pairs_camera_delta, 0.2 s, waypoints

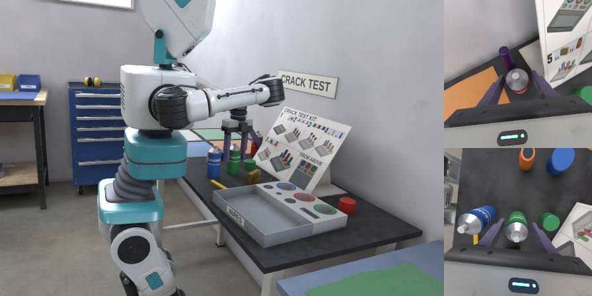R 52 42 1382, -8 96 27, 79 -11 60, 74. L 183 -23 1634, 55 80 26, 5 28 -96, 75. Base. Camera 489, 8 -96 -28

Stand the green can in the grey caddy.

R: position x=-1 y=+8 z=+2 rotation rx=+0.4 ry=-0.2 rz=+0.0 grip=-3 | L: position x=+4 y=+6 z=+2 rotation rx=+0.2 ry=+0.6 rz=-0.3 grip=-3 | base forward=-1 left=+0 turn_left=+0.0
